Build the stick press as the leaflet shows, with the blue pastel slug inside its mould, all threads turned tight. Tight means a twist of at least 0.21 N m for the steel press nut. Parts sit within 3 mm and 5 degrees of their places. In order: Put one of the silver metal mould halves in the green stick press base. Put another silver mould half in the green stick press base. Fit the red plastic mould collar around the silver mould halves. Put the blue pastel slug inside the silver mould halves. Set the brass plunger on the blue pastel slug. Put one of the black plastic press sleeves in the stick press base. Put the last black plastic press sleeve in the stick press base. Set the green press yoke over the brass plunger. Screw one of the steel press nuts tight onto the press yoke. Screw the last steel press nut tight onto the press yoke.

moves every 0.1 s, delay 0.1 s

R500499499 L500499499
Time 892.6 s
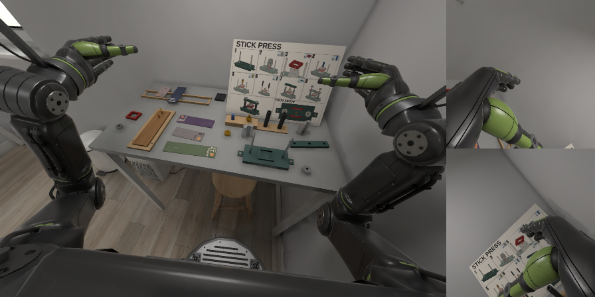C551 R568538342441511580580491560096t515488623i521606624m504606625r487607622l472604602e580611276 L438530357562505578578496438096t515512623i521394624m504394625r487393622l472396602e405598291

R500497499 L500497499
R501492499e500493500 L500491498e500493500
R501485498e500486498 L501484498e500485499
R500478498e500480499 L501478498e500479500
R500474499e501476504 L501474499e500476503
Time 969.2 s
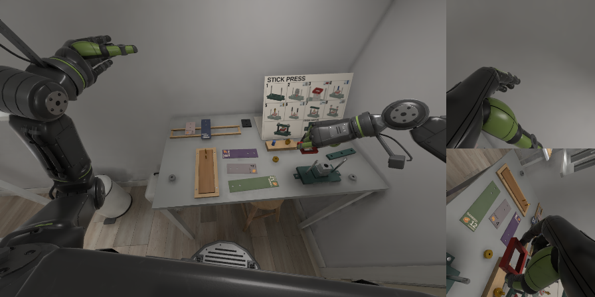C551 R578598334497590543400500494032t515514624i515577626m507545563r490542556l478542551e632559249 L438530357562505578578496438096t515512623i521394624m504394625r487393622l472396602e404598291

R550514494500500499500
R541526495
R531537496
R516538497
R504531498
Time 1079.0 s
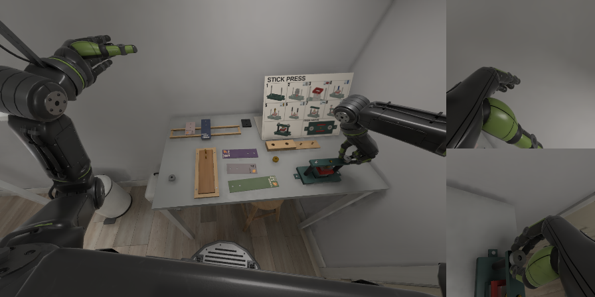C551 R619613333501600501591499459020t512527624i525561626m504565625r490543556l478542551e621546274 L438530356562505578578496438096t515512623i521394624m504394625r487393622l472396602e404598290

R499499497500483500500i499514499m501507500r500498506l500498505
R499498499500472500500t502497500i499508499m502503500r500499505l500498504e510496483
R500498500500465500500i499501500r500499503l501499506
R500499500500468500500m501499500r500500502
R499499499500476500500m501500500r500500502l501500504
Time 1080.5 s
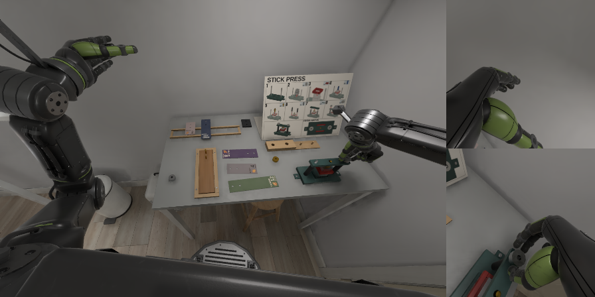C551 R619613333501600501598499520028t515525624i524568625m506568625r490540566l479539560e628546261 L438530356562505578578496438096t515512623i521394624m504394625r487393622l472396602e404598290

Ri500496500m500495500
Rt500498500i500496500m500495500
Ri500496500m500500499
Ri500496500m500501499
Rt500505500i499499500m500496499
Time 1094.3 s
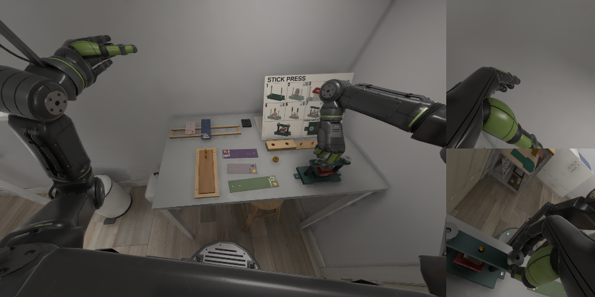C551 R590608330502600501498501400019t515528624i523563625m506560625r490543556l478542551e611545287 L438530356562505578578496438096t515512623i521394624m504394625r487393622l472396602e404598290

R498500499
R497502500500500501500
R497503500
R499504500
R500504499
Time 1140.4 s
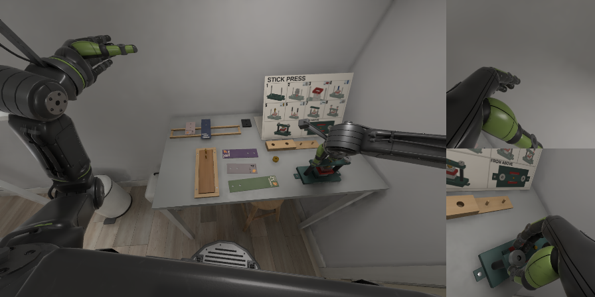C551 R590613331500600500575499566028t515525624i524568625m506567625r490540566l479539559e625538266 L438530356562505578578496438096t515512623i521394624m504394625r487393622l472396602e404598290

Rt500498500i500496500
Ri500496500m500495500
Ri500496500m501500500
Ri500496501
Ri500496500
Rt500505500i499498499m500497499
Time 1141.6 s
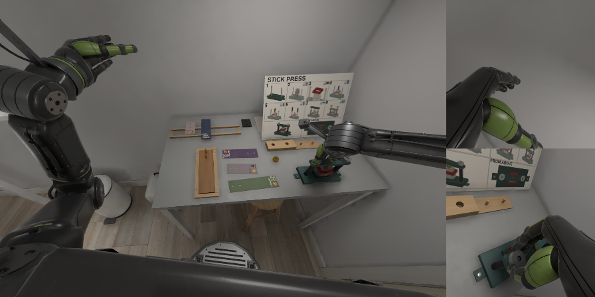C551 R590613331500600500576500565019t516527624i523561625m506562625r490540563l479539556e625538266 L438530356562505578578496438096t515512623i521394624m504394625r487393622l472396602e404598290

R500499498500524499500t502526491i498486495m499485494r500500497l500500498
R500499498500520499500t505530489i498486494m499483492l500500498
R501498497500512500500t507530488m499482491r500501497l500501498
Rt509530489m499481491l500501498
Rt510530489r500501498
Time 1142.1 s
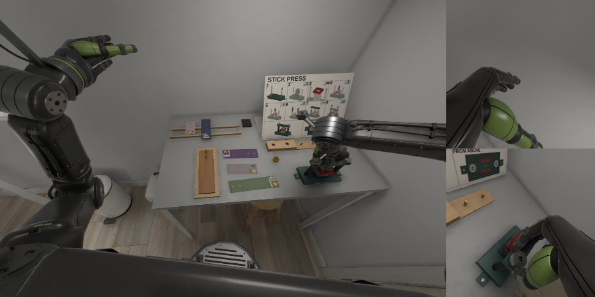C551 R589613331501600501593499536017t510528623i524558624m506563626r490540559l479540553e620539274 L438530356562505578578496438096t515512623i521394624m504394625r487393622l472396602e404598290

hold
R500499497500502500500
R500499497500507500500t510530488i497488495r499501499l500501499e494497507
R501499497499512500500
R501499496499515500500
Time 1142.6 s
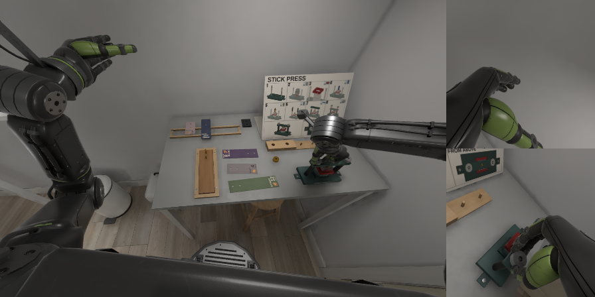C551 R589612331500600502595499532017t511528623i524557624m506563626r490541557l478541551e619538275 L438530356562505578578496438096t515512623i521394624m504394625r487393622l472396602e404598290

R501499496500516500500t511530488m500480490r500502499
R501499497500515500500
R501498497500515500500
R500498498500513500500t513530488
R500499498499508500500
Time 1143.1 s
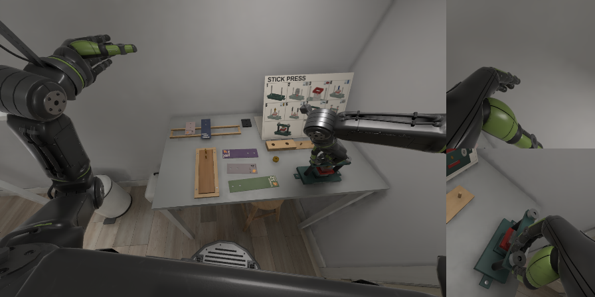C551 R590612331501600502600499505017t510528623i525558624m510563626r490543556l478542551e616539280 L438529356562505578578496438096t515512623i521394624m504394625r487393622l472396602e404597290

R500498497499496500500t516530488m494478489
R500498497500485500500
R500499497500487500500t517530488i496487495
Rt515530487i496485494m505487493
hold
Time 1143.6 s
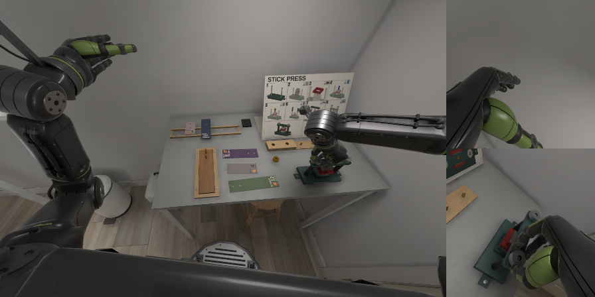C551 R589612331501600501599499514015t513529623i525559625m500558624r490543556l478542550e617539278 L438529356562505578578496438096t515512623i521394624m504394625r487393622l472396602e404597290

hold
Rt510529488i495483493m502485493
hold
R501499501
hold
R501499501
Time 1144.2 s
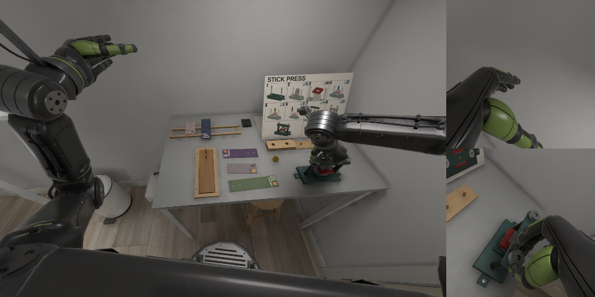C551 R590612331501600501599499515016t515529623i526560625m506560625r490543556l478542550e617539279 L438529357562505578578496438096t515512623i521394624m504394625r487393622l472396602e404598291

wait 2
R501499501501500501500t505516496i497491497m500492497
Rt500501500i500499500m500499500
Rt500498500i500502500m500502500
R501498501500501500500t501497500i500505500m500504500
R500490500t502492500i500513500m500512500r500499502l500499501e499493500
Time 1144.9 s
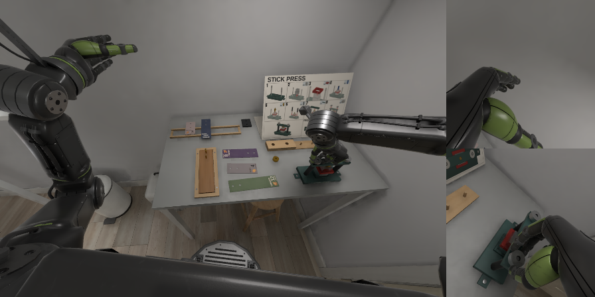C551 R590612331500600501599499515021t514525624i526561625m506562625r490543556l478542550e618539278 L438529357562505578578496438096t515512623i521394624m504394625r487393622l472396602e404598291

R499480499502499499500t502479500i500525500m500525500r500496504l501498505e501489496
R499473497510495495500t501467499i500530501m500528501r500499505l500499504e504489491
R499471495517491491500t500475500i498527500m501526500r500499503l501498504e507491487
R499472495520489490500t499487500i498515500r500501505l500499504e508493486
R499475495520489491500i498506499l501499504e508496486
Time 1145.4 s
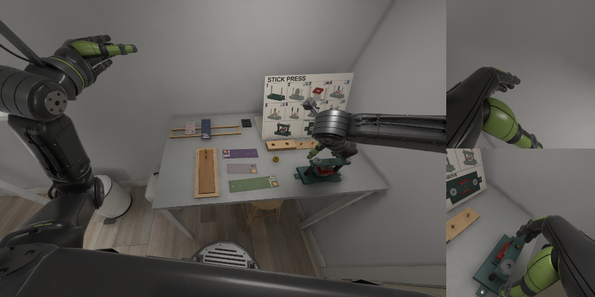C551 R590600331509598519596487523086t516494624i526596626m506595626r490541561l478540555e619534274 L438530356562505578578496438096t515512623i521394624m504394625r487393622l472396602e404598290

R499478497516492494500l500500504
R499481498511495496500t500501500m500501500r500500502
R500489499506497498500
R500496499502499499500r500499501
Rr500499501
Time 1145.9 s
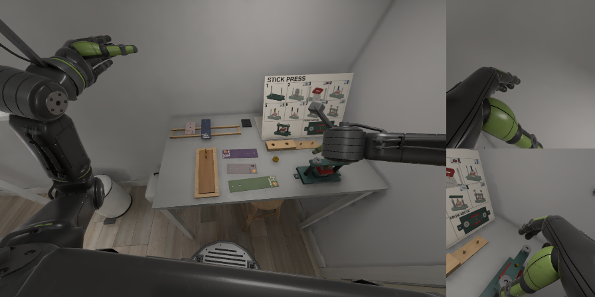C551 R590591331514590541592472529090t515494624i524599625m507599626r490541565l478539560e623533268 L438530357562505578578496438096t515512623i521394624m504394625r487393622l472396602e404598290

hold
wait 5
R499499498
hold
hold
hold
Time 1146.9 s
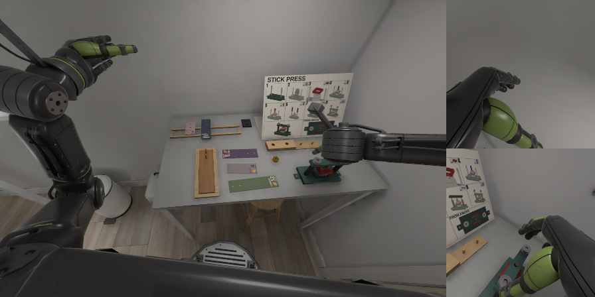C551 R589591331514590541592472529090t515494624i524599625m507599626r490540566l478539560e623533268 L438530357562505578578496438096t515512623i521394624m504394625r487393622l472396602e404598290

hold
hold
hold
hold
hold
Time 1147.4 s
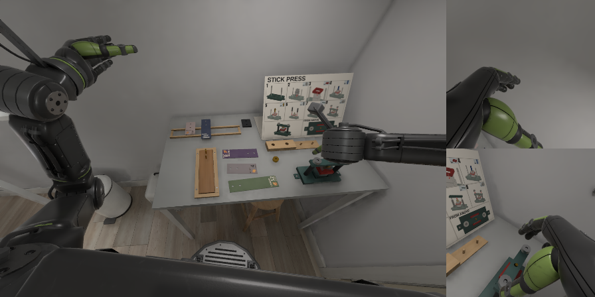C551 R589591331514590541592472529090t515494624i524599625m507599626r490540566l478539560e623533268 L438530357562505578578496438096t515512623i521394624m504394625r487393622l472396602e404598290

hold
hold
hold
hold
hold
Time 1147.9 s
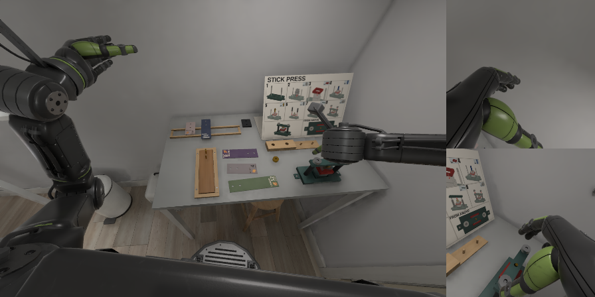C551 R589591331514590541592472529090t515494624i524599625m507599626r490540566l478539560e623533268 L438530357562505578578496438096t515512623i521394624m504394625r487393622l472396602e404598290

done
